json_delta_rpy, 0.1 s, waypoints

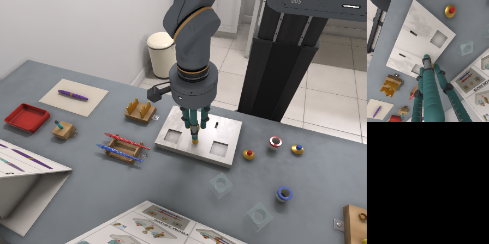R 518 -190 98, -1 0 -100, 22 98 0, 35. Camera 828 -68 571, -54 -27 -80, -37 93 -6

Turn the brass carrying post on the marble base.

{"arm": {"rotation": {"roll": 0.0, "pitch": 0.0, "yaw": 21.9}}}
